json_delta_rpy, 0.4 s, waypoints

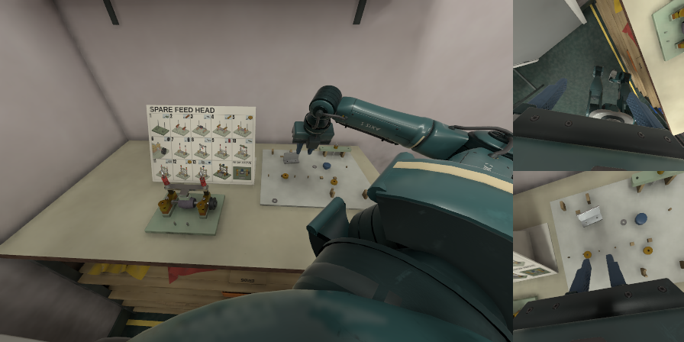R 355 -519 1003, 30 -28 -91, -71 -71 -1, 29. L 305 177 1165, 0 0 -100, 0 -100 0, 110. Base. Head -42 40. Camera 92 -57 1331, 57 -51 -64, -67 -74 0

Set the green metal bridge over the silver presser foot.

{"right": {"position": {"x": -2.8, "y": -160.8, "z": -38.0}, "rotation": {"roll": -0.4, "pitch": -0.3, "yaw": -0.5}}, "left": {"position": {"x": 0.3, "y": 0.1, "z": -0.3}}, "base": {"forward": -0.1, "left": -0.1, "turn_left": 0.0}, "head": {"pan": 0.1, "tilt": 0.0}}
